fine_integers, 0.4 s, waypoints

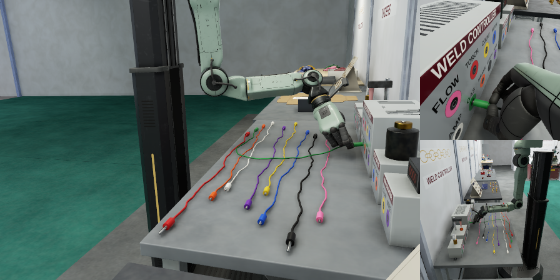R 551 -40 31, 53 8 -84, -9 -98 -15, 0, tips 22 54 126, 24 74 130, 8 54 76, -14 52 67. Base. Camera 361 -1217 364, -23 94 -25, 97 23 -5
55096,-4015,3063,-28992,1918,-8254,0,2163,5364,12649,2384,7415,12984,803,5385,7574,-1374,5221,6702,0,0,0

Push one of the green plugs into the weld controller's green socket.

55538,-3856,3132,-28971,1823,-8236,0,2354,6019,12390,2483,6573,12629,802,5377,7600,-1371,5153,6742,-10,0,0
